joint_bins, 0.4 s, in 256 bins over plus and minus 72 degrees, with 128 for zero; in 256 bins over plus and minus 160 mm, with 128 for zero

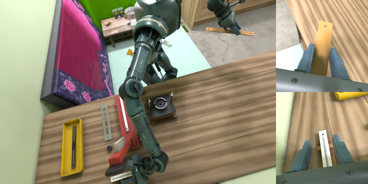R joints 71 89 -106 50 58 -83 -63, 111 -845 90, -68 -49 -55, -59 81 0, 43. L joints 104 22 -93 119 54 -92 -83, 478 25 259, 75 -1 -66, -1 -100 0, 30. Torso joints 409. Base. Camera 261 -780 803, -29 44 -85, 93 35 -13

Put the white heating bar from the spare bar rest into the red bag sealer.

126 125 127 125 131 130 129 99 128 128 128 128 128 128 128 50 128 128 128 128
